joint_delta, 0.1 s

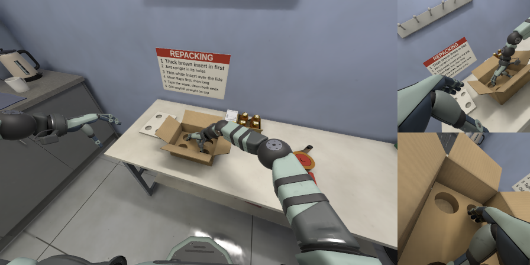R joints 87 5 69 51 32 -15 -75, 614 48 29, -13 13 -98, 70 72 0, 81, tips 13 -24 96, 18 102 96, 3 102 97, -11 103 94. L joints 156 89 55 109 63 -25 -70, 449 338 300, 10 -42 -90, -91 33 -25, 81, tips 13 10 103, 18 -89 104, 3 -89 105, -11 -90 102. Torso joints 711. Base. Head 2 46. Camera 135 6 645, 69 3 -72, 4 -100 0

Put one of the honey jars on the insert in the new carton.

R507504502509504501504500t500500500i500501499m500500500r500500500 E500500
